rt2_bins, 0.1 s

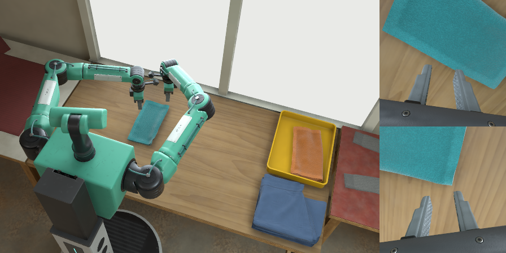R 706 -76 106, -9 3 -100, 92 38 -7, 31. L 601 37 112, -4 -3 -100, -92 -39 5, 31. Base. Camera -609 -608 1780, 56 17 -81, 33 -94 3

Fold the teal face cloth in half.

0 128 129 126 128 131 115 183 143 129 126 124 129 116 183 128 128 128
